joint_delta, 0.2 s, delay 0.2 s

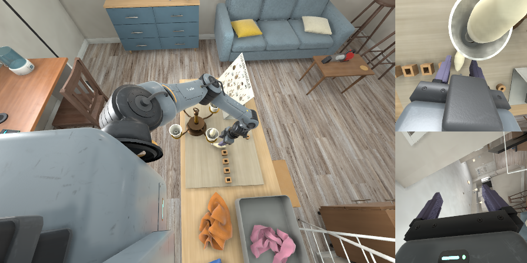R joints -20 138 -18 126 57 -50 26, 579 -395 1560, 98 -5 18, 18 24 -95, 94. L joints 47 45 -84 61 -74 -14 -91, 351 424 916, -34 10 -93, 28 96 0, 46. Torso joints 690. Base. Head 85 63. Camera 165 62 1803, 4 44 -89, 100 -9 0

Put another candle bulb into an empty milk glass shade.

R501500499500499501502500 L500499491498509503499500 B500500500 E500500
